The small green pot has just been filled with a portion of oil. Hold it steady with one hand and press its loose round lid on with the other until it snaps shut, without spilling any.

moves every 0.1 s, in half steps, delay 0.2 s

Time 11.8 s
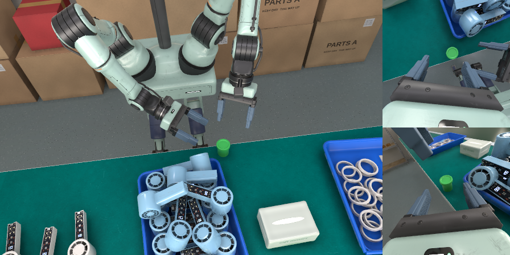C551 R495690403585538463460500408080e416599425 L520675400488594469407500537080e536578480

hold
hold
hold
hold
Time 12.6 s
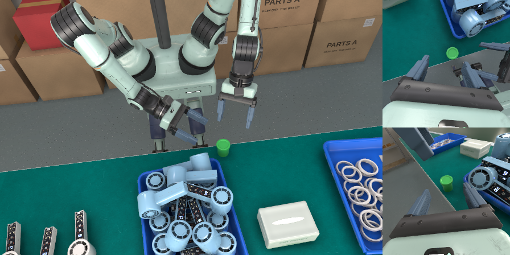C551 R495689403585538463461500408080e415598425 L520675399488594469407500537080e536578480

done
